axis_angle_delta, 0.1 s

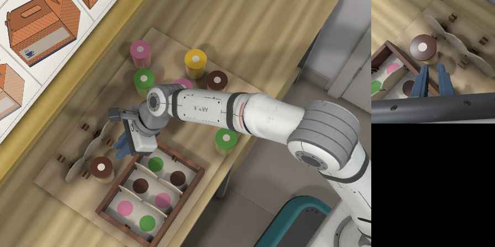R 665 197 114, 27 52 -81, 80 -59 -11, 14. Base. Camera 313 392 1334, 21 -27 -94, -79 -62 0

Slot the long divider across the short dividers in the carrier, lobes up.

position: 1.6 0.3 -0.1; rotation: 0.42 -0.05 0.90 9.9
base: 0.0 0.0 0.0
